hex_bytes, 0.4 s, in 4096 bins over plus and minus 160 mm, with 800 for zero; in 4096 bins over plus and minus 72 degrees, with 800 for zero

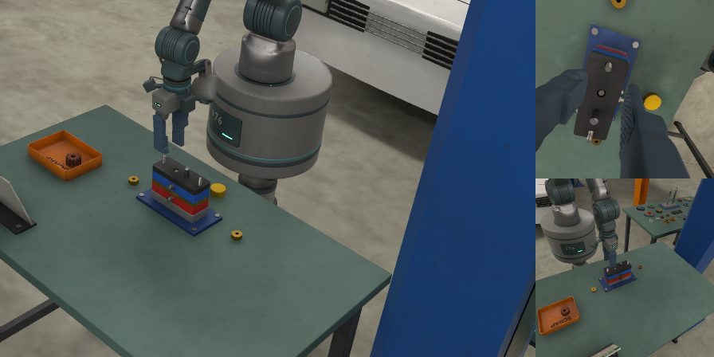R -94 1002 1596, 5 100 4, 63 -6 77, 40. Base. Camera 1170, 7 56 83, 99 -12 0

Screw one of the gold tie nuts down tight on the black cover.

BB974BA2E8408037FF944800800800
